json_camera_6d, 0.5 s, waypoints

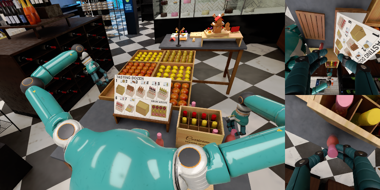R 520 205 824, 11 79 61, -21 -58 79, 17, tips 0 -19 145, 12 16 146, -12 16 146. L -237 -84 923, 56 73 39, 30 -62 72, 26, tips 0 22 146, 12 -21 147, -12 -21 147. Base. Camera 902, -11 -78 -61
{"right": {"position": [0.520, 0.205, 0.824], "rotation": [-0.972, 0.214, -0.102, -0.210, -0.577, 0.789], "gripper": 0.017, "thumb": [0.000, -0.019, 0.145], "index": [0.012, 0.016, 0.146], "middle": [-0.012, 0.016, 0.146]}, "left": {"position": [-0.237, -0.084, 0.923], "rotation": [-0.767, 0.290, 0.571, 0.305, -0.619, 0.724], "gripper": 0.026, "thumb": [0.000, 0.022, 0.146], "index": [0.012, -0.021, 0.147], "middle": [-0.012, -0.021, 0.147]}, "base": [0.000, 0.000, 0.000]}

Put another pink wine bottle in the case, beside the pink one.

{"right": {"position": [0.517, 0.184, 0.808], "rotation": [-0.970, 0.216, -0.110, -0.217, -0.572, 0.791], "gripper": 0.002, "thumb": [0.000, 0.006, 0.132], "index": [0.012, -0.004, 0.138], "middle": [-0.012, -0.005, 0.137]}, "left": {"position": [-0.236, -0.084, 0.923], "rotation": [-0.767, 0.290, 0.572, 0.305, -0.619, 0.724], "gripper": 0.026, "thumb": [0.000, 0.022, 0.146], "index": [0.012, -0.021, 0.147], "middle": [-0.012, -0.021, 0.147]}, "base": [-0.001, 0.000, 0.000]}
